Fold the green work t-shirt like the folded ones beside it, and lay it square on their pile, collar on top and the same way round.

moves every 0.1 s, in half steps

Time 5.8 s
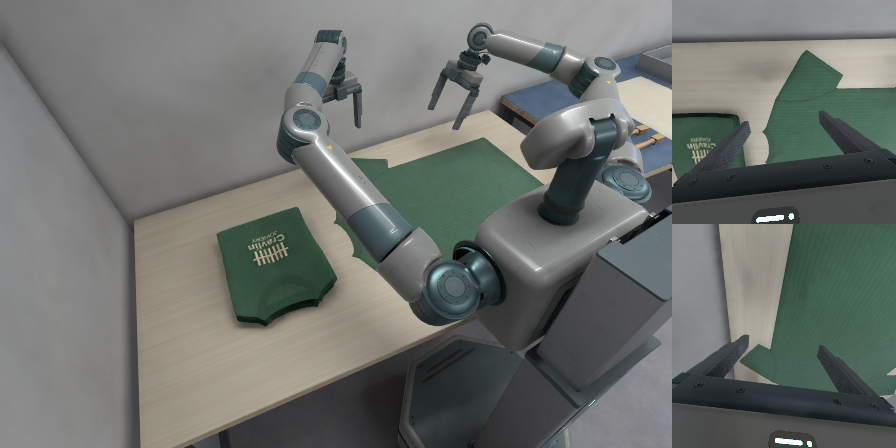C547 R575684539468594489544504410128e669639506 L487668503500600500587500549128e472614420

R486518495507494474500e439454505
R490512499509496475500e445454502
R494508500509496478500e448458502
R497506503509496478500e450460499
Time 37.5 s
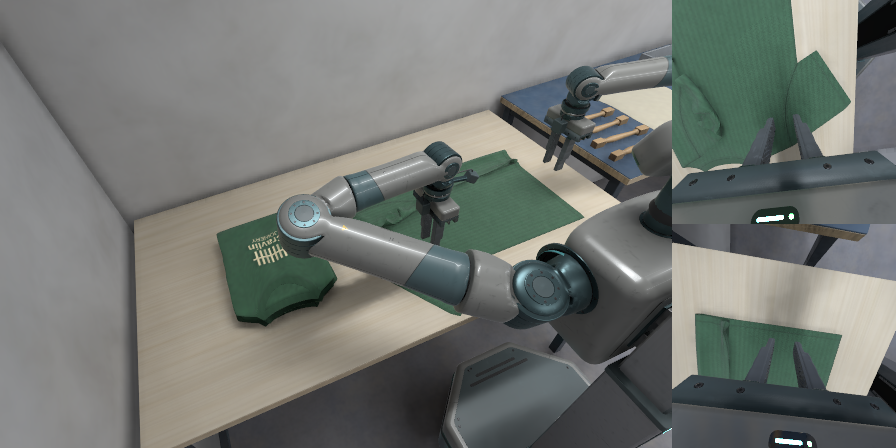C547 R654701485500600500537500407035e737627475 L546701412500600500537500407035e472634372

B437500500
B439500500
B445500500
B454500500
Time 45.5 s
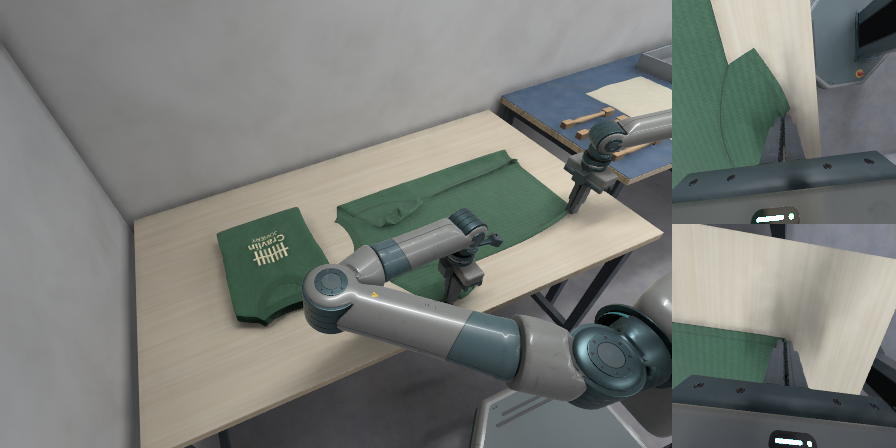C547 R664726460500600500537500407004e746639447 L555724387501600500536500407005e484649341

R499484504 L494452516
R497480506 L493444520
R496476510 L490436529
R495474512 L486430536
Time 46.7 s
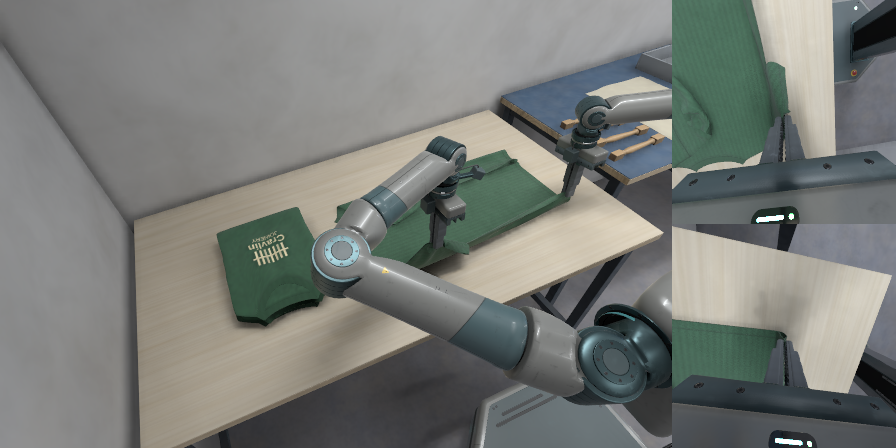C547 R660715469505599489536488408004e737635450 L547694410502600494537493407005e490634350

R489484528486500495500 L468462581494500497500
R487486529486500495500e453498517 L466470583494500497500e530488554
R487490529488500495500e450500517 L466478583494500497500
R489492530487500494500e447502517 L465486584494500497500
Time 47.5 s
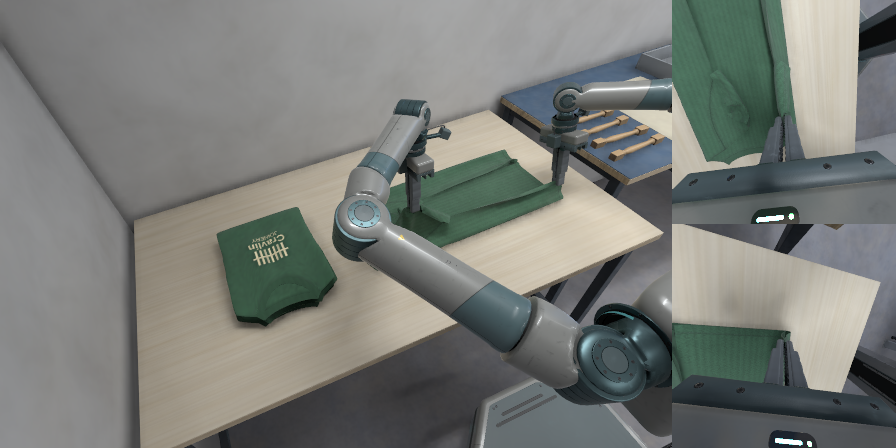C547 R656712479511596473535471411004e723635455 L536689437505599486536485408005e500632368

R489508528487500494500 L468530578494500497500
R489510528486500495500 L467538575496500499500
R490512526486500495500 L470546572496500499500
R490514523486500495500 L471554568496500499500
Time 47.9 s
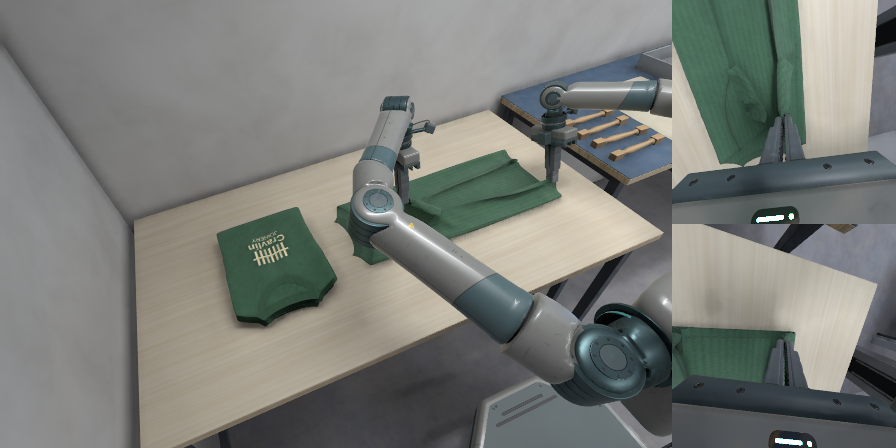C547 R655714484514593465534462414004e714639457 L530694450507598482536481409005e508636379

R491516522488500495500 L472560564494500500500
R491520519488500495500 L475566558493500499500
R492520517488498495500 L477568552
R492522515488498495500 L480568546496500499500
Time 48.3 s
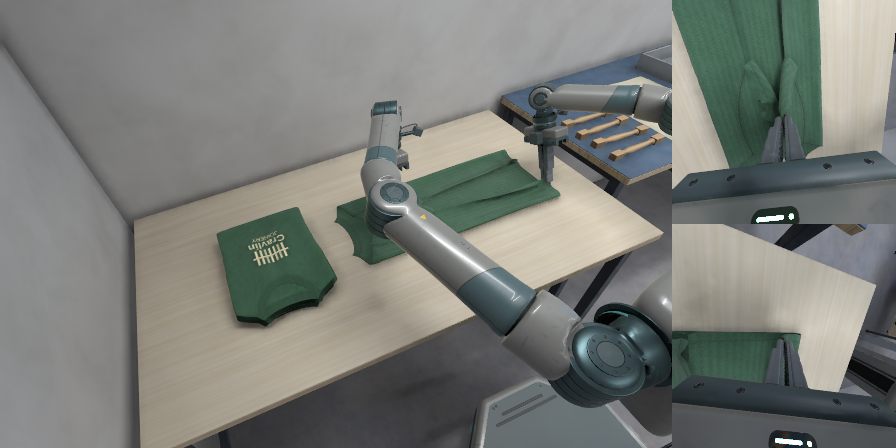C547 R653717487516590458533455417004e706643459 L526704460508597478536476410005e517643390

R495520512 L484564536
R495518509497500497500 L487560529
R497514506 L491552522
R497512503 L494544516
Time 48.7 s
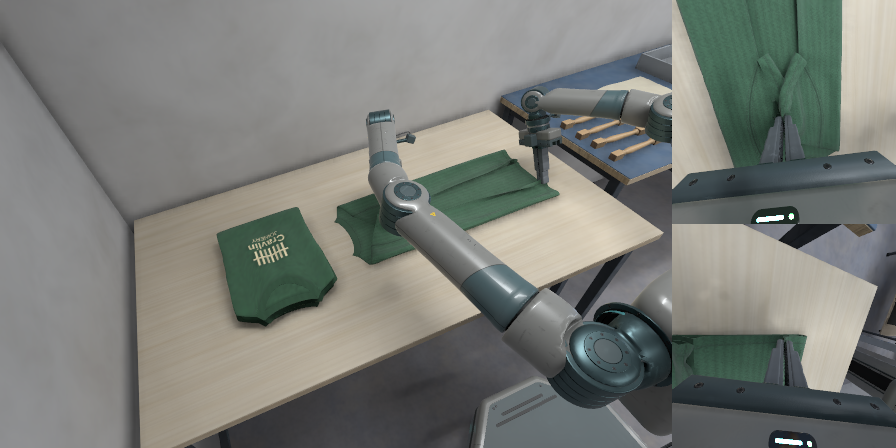C547 R652720489518588455533452419004e700647460 L524714466509597476536475410005e525650397

R499510501 L495534512
R499508501 L495526506
L497516503
L500508500
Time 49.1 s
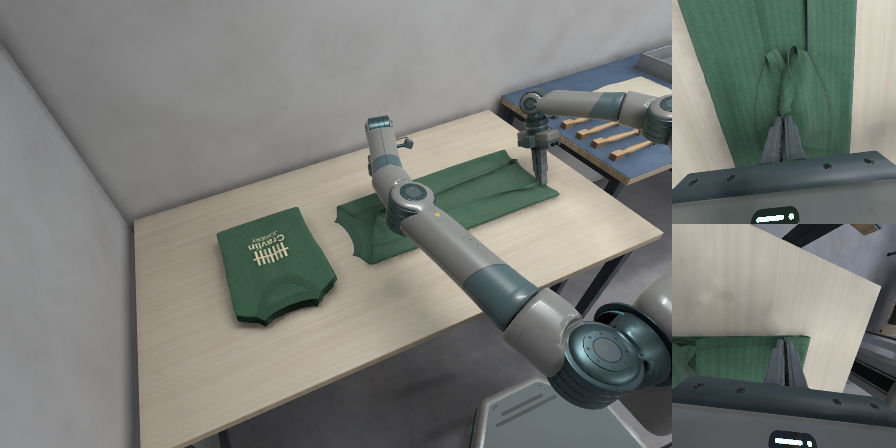C547 R652722490518588456533452418004e699648460 L523720468509597476536475410005e528653399

L501502499501500501500
hold
L501498496
hold
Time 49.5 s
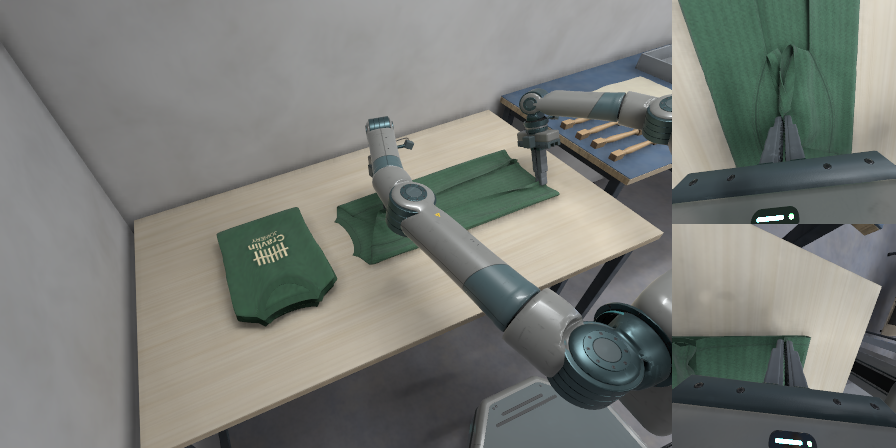C547 R652722490518588456533452418004e699648460 L523720469508597477536476410005e528653399

hold
hold
hold
R500496500507500504535e508490500 L499498499504500501533e506494503
R497496506517500508500e530478497 L497498503509500502500e495492493
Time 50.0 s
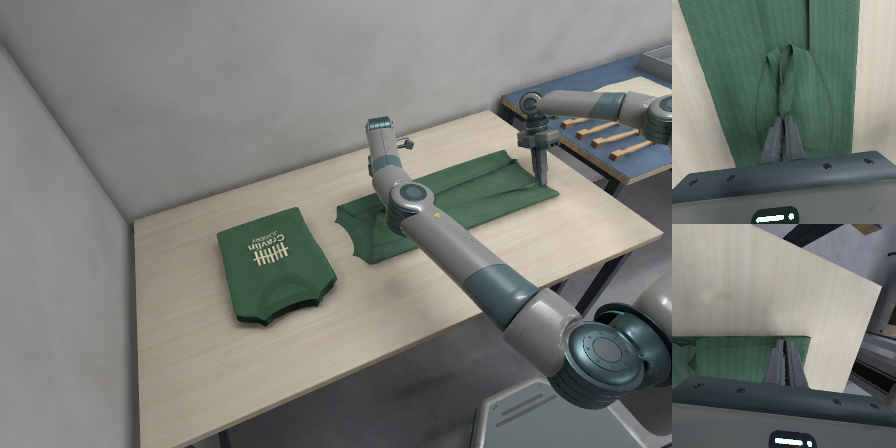C547 R652723490517588456533453418018e700648460 L523720469508597477536476410019e527653399

R495492512525500511500 L495496509512500505500
R492494517529500513500 L495494514514498505500
R490492526531502514500 L491496522514500505500
R486492531532502512500 L489496528514500505500
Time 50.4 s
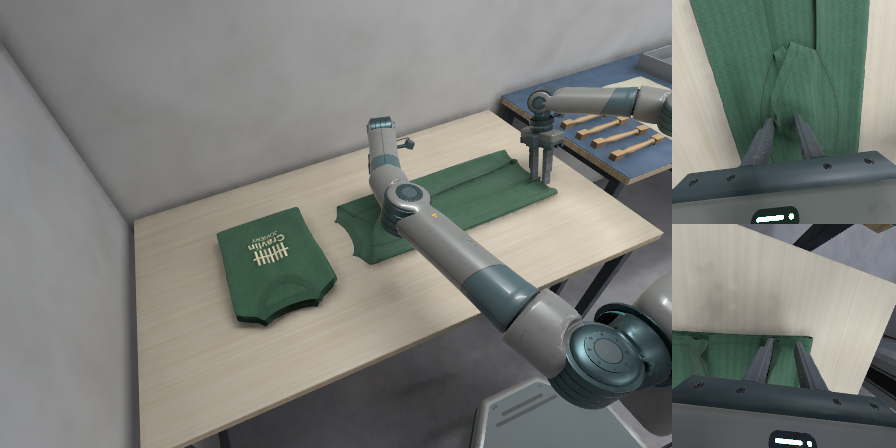C547 R651722493512595470535468412039e707643459 L522720471506599484537483409038e524651396

R486490533530500511500 L488496532514500505500
R485490535529500513500 L488492532514500505500
R485490535529500513500 L489490530514500505500
R485488535529500513500 L490486529514500505500
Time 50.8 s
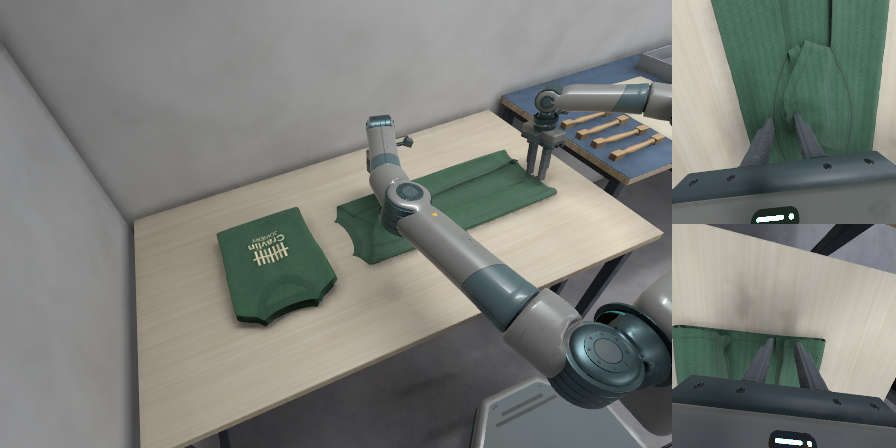C547 R648721499505599486536485408039e713640458 L520719477503600492537491407038e525650397

R488482532526500510500e515484495 L494478524514500505500
R487478529522500509500 L497472519513500506500
R491470522 L502466510510500504500
R494464516 L507464501
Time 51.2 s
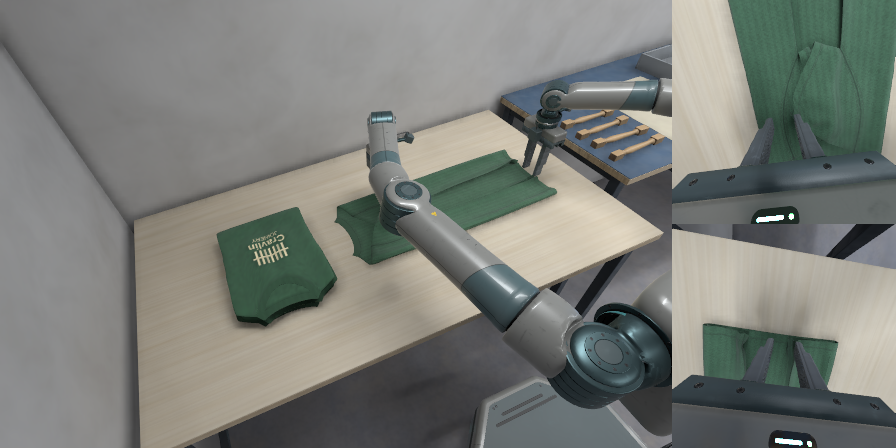C547 R647718504500600499537499407039e716637457 L519716481500600499537499407038e524648396

R496460507 L511464494
R499460501 L512464489
R501460496 L515466486
R502460491 L515466484
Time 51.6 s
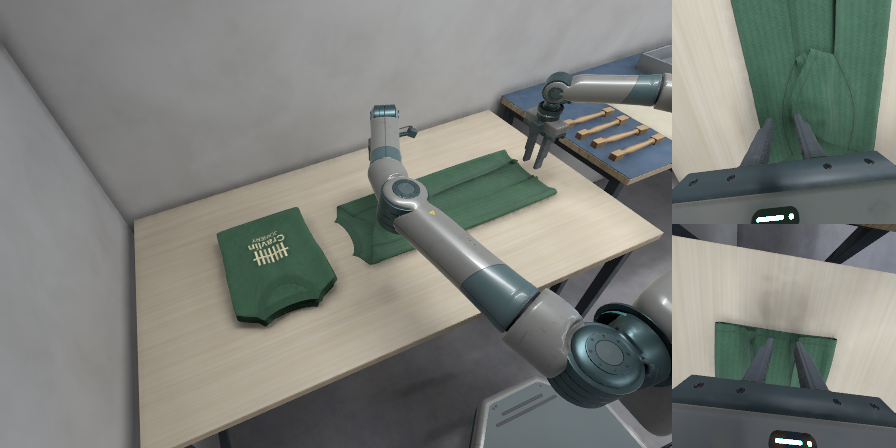C547 R646712505500600499537500407039e716635456 L521710480500600500537500407038e522645394

R504462490 L517470483e497480492
R504466490 L516474485
R504474490 L512480489
R502480491 L509484490
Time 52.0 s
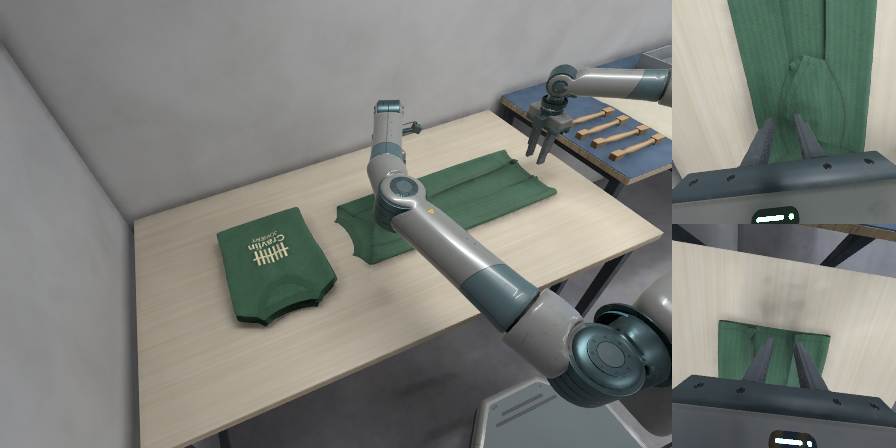C547 R647706504500600500537500407039e717633455 L523706478500600500537500407038e521642392

hold
hold
R500496497
hold
hold
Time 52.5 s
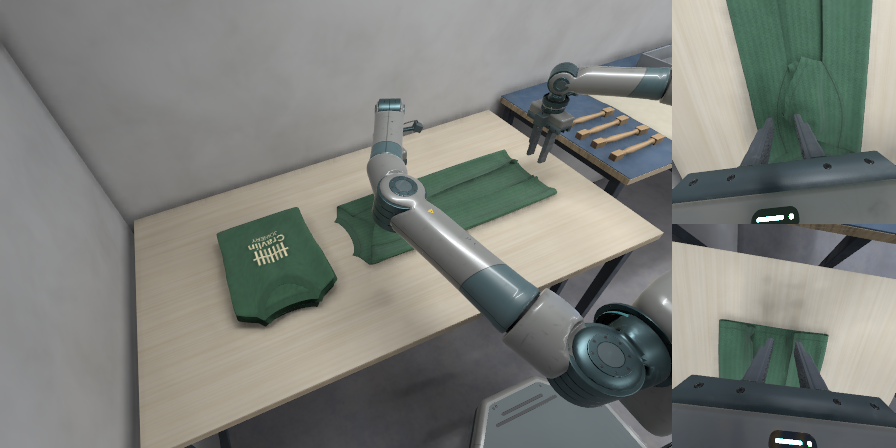C547 R647705504500600500537500407039e717632455 L524705478500600500537500407038e520641392

R501498496500488500507e490498502 L509496492500490500508
R501498496500478500500 L521496489500482500500
R501498493500468500500 L534494482501474501500
R502498491500466500500 L545494476501472501500
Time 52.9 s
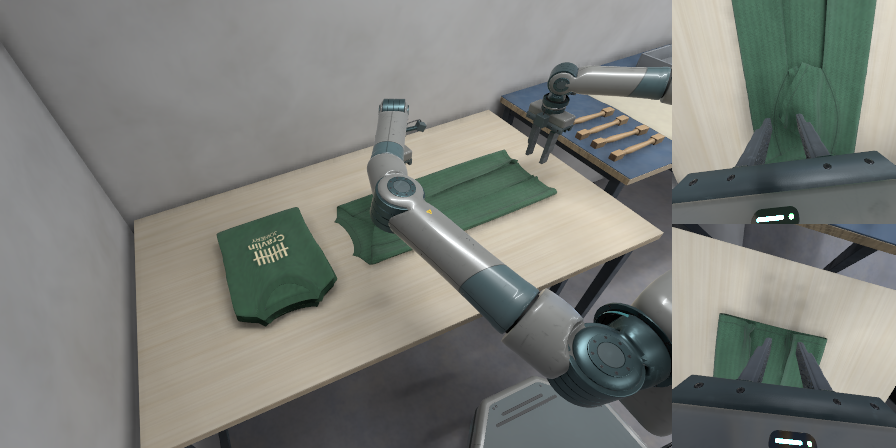C547 R647705503500600499548499412046e717631455 L527705476500600500546500411046e519640391

R504498490500464500500 L561492471500470500500
R504498487500464500500 L573492463500470500500
R504498487501464501500 L587492460499470499500
R503500484500464500500 L599492455499472499500e497486492
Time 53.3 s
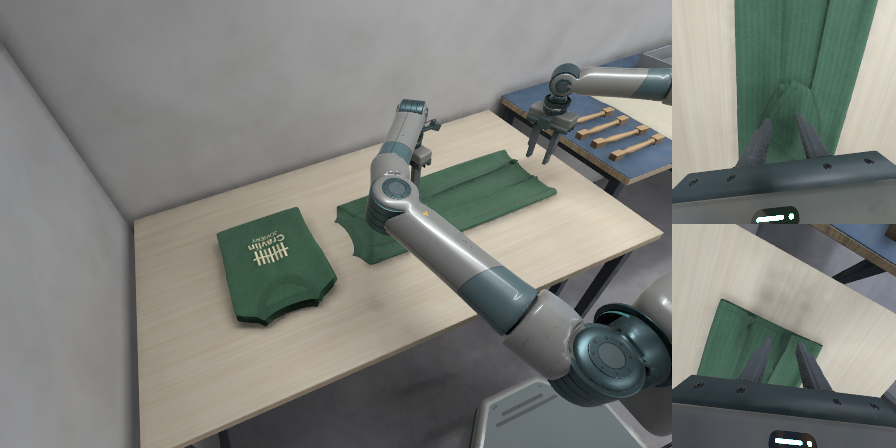C547 R647705502500600499562500422046e719632455 L537704472499600500558501419046e516639388

R503498484500464500500 L606492453499472499500e503484497
R505498483500462500500 L611492451500472500500e507482501
R505498483500462500500 L612492453501470499500e513484509
R506498481500464500500 L612494455500470497500e518484510
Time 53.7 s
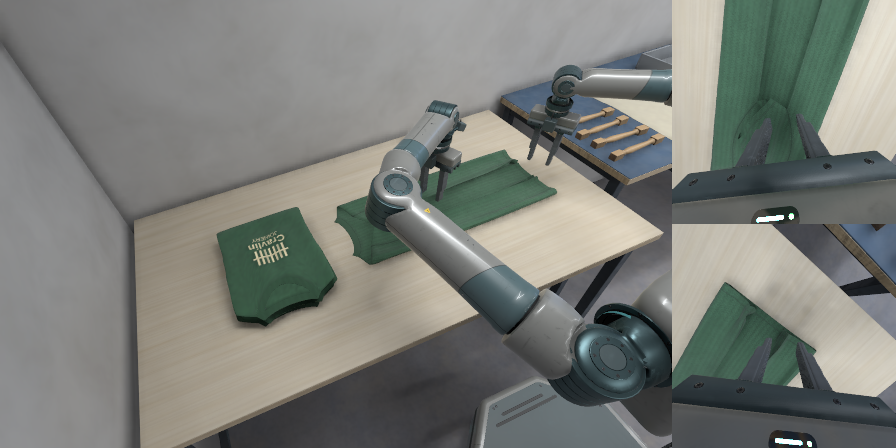C547 R648705499500600500579500439046e721633455 L557703463499600501572501431046e516635387

R505498483500464500500 L612494455499470499500e524486516
R505498483500464500500 L612496458499470499500e531488522
R505498483500464500500 L615496458499472499500e535490526
R505500483500464500500 L614498460499472499500e540488528
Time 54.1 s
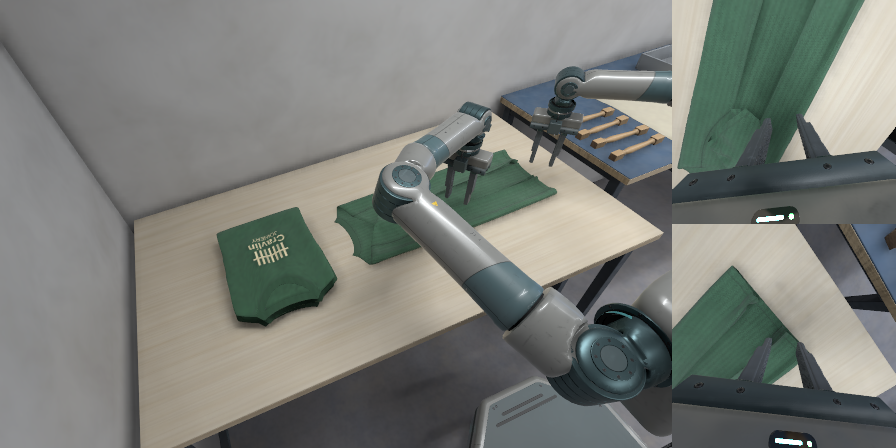C547 R649705497500600499590500456046e722633454 L575702457500600500583501444046e521632390

R505500483501464501500 L614498460499472499500
R505498483501464501500e507500498 L614498462500470500500
R505498483500464500500 L616498464501470499500
R503496481500462500500 L616498464501470499500
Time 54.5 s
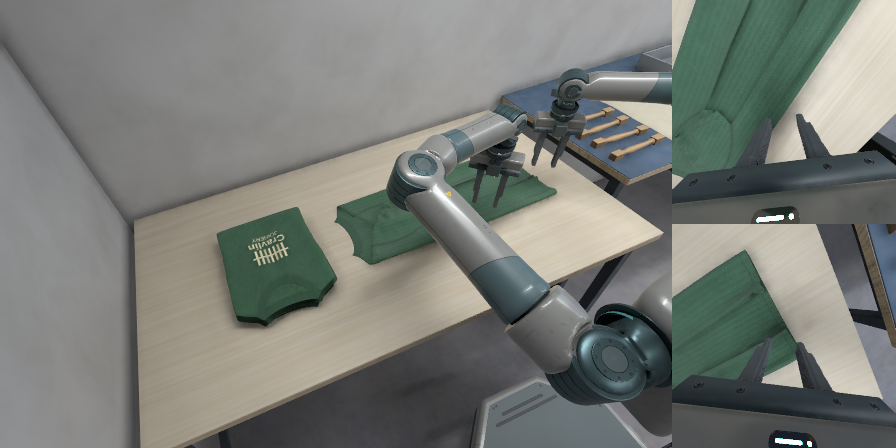C547 R650706494500600500597500475046e725633454 L594702451499600500591501458046e528629395

R503498481500464500500 L614500465500470497500
R503498481500464500500 L614500465499472499500e570484536
R505500483500464500500 L616502467499472499500
R505498483500464500500 L614502468500472500500
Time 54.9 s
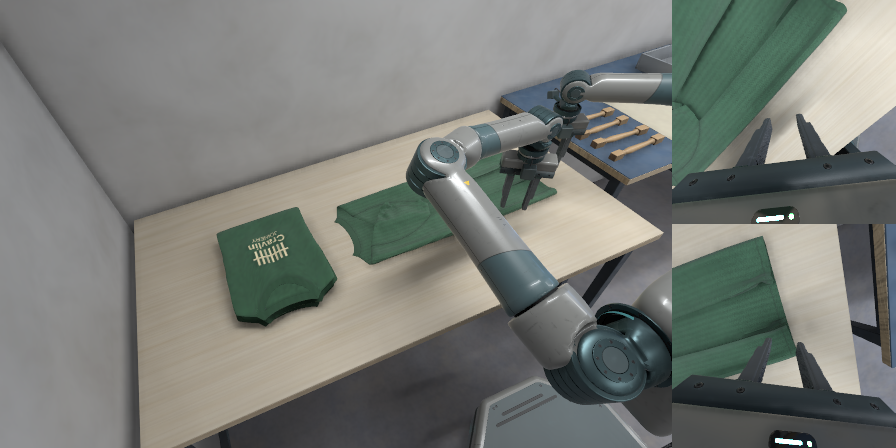C547 R650706492500600500600500495046e726634454 L612703446499600500596500473046e539626400

R505498483500464500500 L616502469500470500500
R503498481500464500500 L616502472501470499500
R503498481500462500500 L616504472501470499500
R503498481500462500500e504500498 L616504472501472499500e591492528
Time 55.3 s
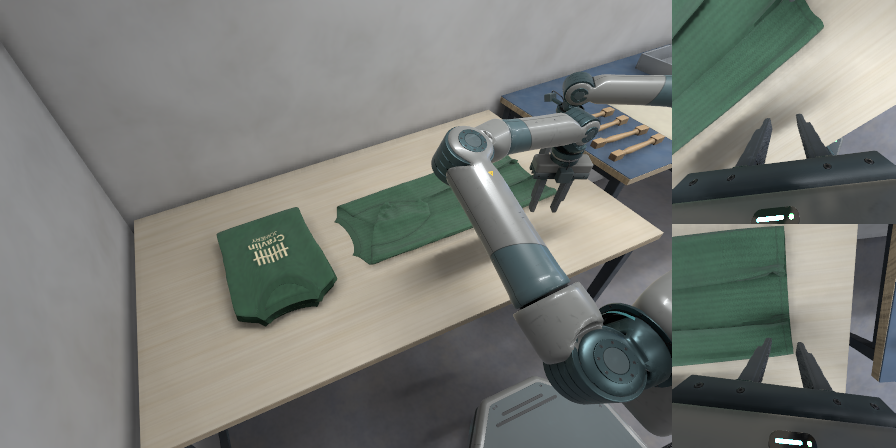C547 R651706489500600500599500516046e728635453 L631703442499600500599501490046e553624406

R503498481500464500500 L618506474500472500500e596492524
R503498481500466500500 L616506475500472500500e602492521
R503498481500474500500 L616506475500472500500e603498520
R503498484500482500500 L614506478501470499500e601500516
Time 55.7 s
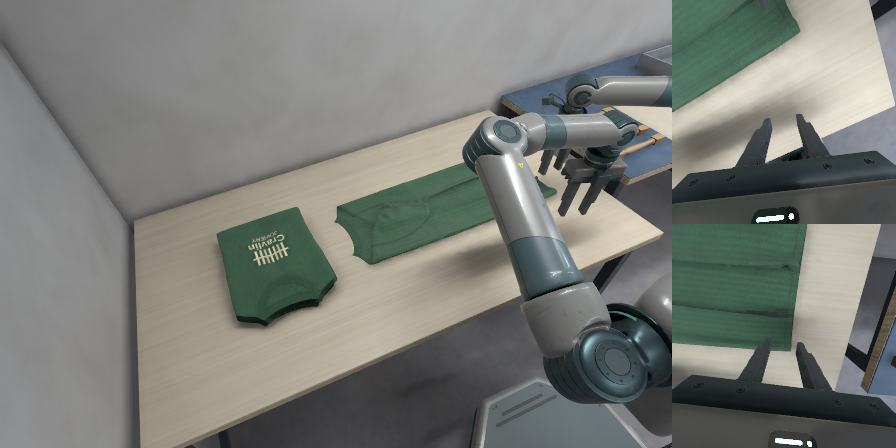C547 R652706487500600500594500534046e730634453 L650705438499600500600501506046e570623409

R502498486 L607506480501470499500e597502512
R502498486 L597506482501470499500e590504508
R501498487 L583506483501472499500e577504504
R501498490 L569504486501472499500e565504502
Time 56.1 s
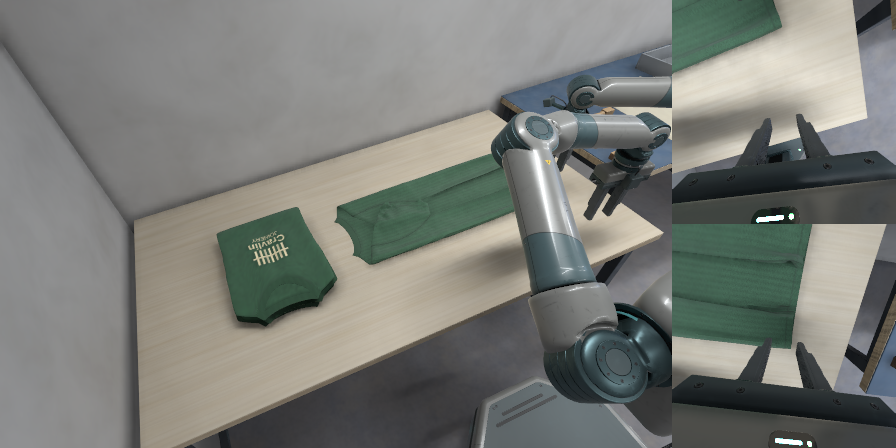C547 R652706485500600500593500536046e731634452 L666706435499600500597501522046e585622410

R500498492 L553502489501472499500e554502500
R500498492 L541502493501472499500e541502499
L527500494500480497500e527502500
L512500495
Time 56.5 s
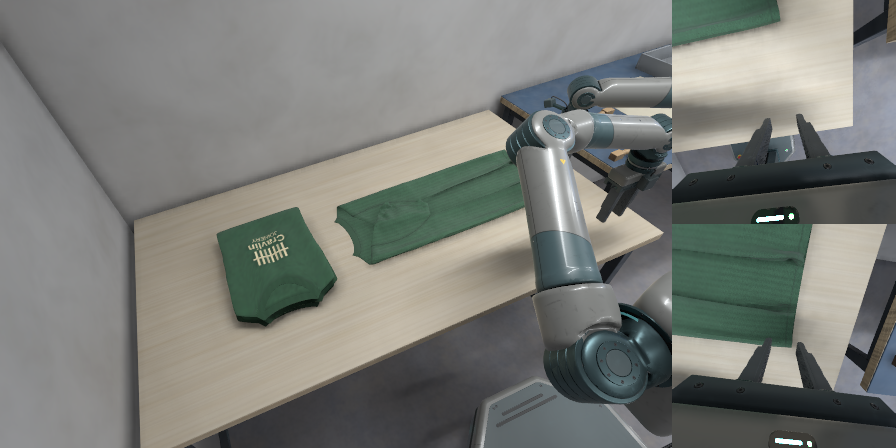C547 R653706484500600500593500536046e731634452 L672706434500600500593500536046e592622410

L503498497500496500500
hold
hold
hold
hold
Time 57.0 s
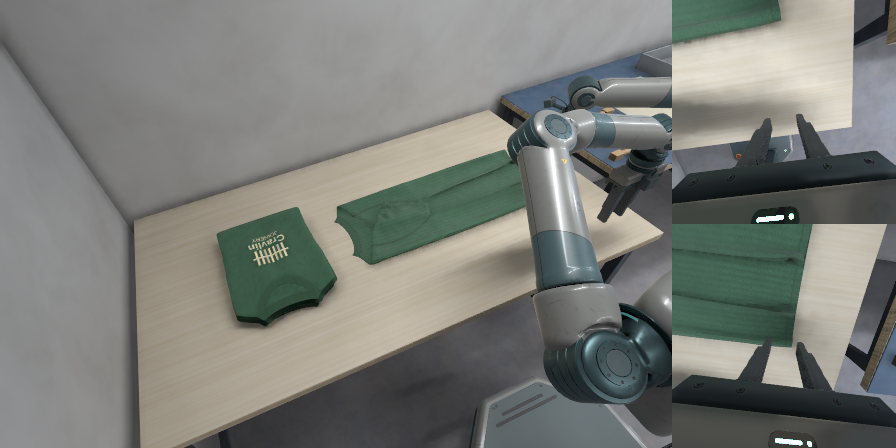C547 R653706484500600500593500536046e731634452 L673707434499600500593501537046e593622410

hold
L498498496
R498496496
L497498497
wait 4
B505500500
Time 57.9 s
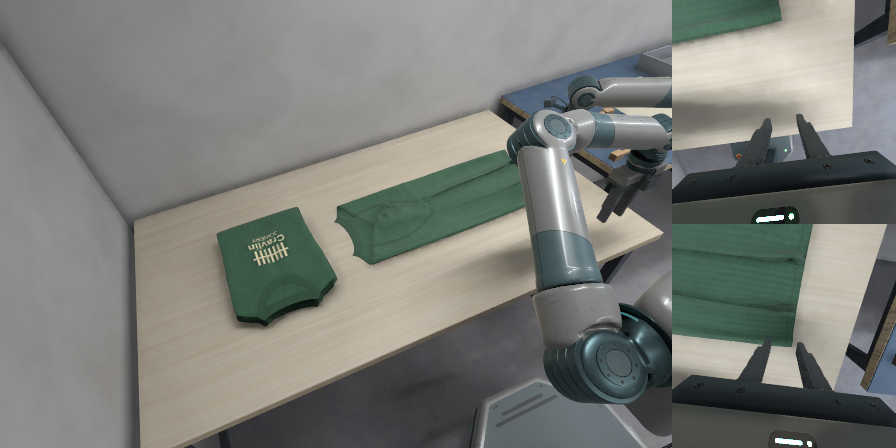C547 R652706484500600500593500536046e731634452 L672707434499600500593501537046e593622410

B515500500
B526500500
R496504504 B535500500
B542500501
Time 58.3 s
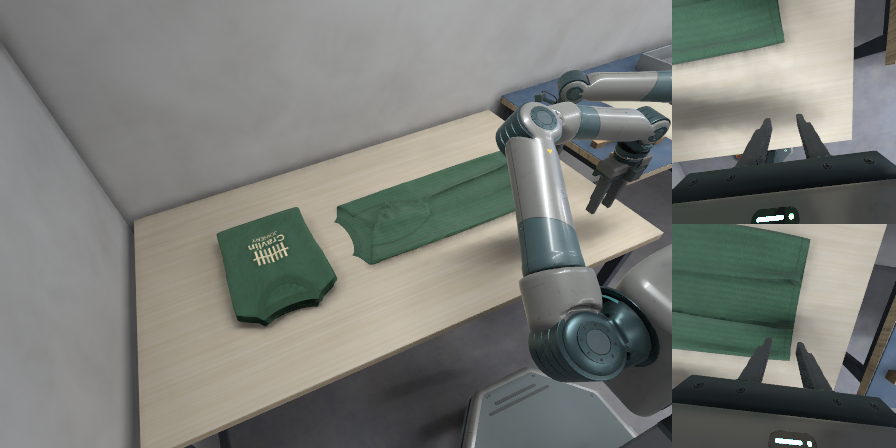C547 R648706495500600500593500536046e727634461 L668707445499600500593501537046e589622419

B548500501
B552499500
B553499500
B552500500
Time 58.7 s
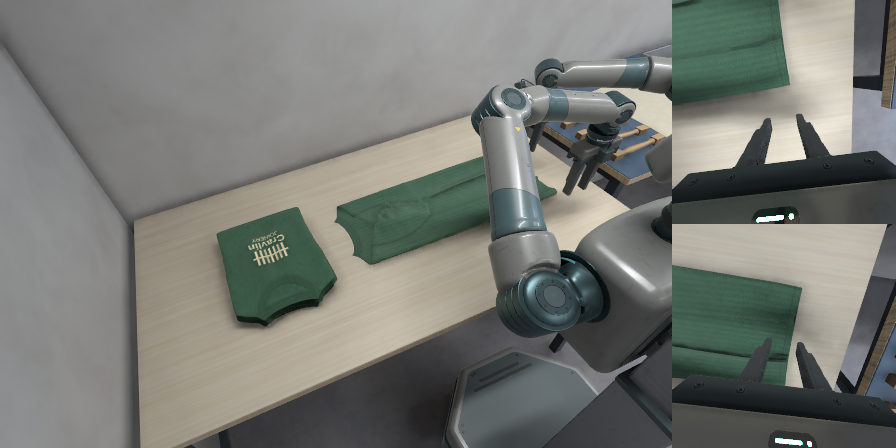C547 R640706516500600500593500536046e720634481 L660707466499600500593501537046e582622439

B549500500
B544500500
L500496494 B537500501
B528500501
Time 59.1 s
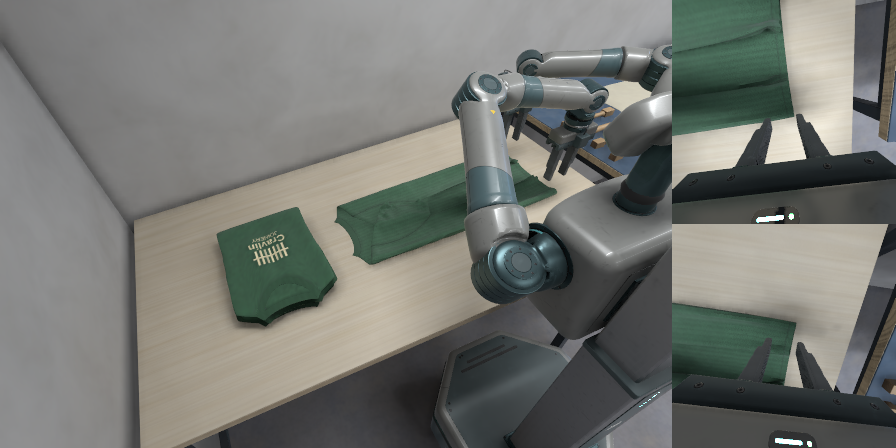C547 R634706531500600499593500536046e713634499 L654707481499600500593501537046e574622457

B518500500
B508500500
hold
hold
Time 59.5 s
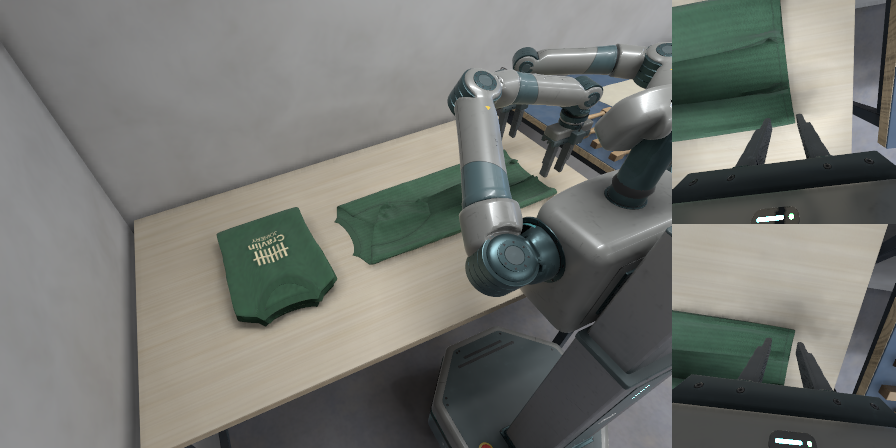C547 R632706535500600500593500536046e711634504 L652706485499600500593501537046e573621461

hold
hold
hold
hold
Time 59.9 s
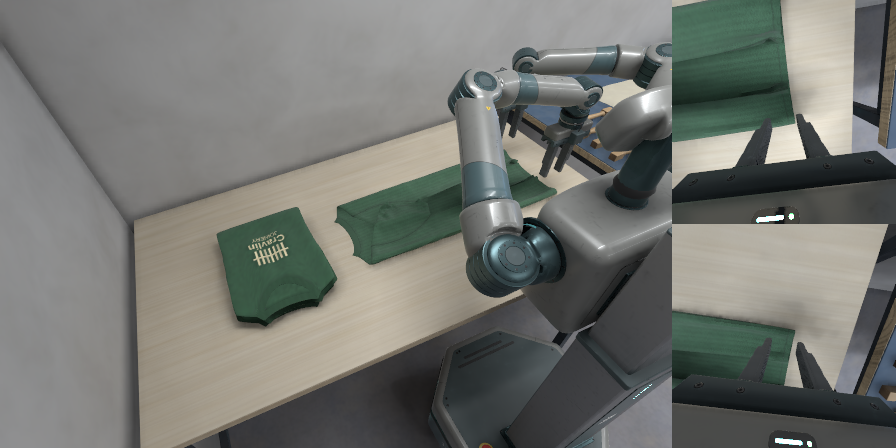C547 R632706535500600500593500536046e711634504 L652707485499600500593501537046e573622461

hold
R501504496499500501500 L501504496499500501500
R501512496499500504500 L501512496
R504524496 L504524496499500504500
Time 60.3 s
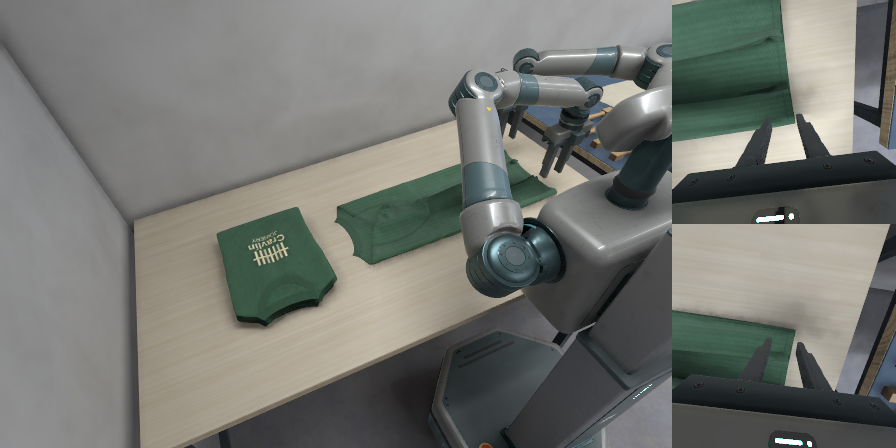C547 R632707535499600499593502536046e711635504 L652708485499600500593501537046e573622461

R505532494499500504500 L504532496499500504500
R507536493499500504500 L504536493497500506500
R505538494497500506500 L503538494497500506500
R504540496499500507500 L503538494
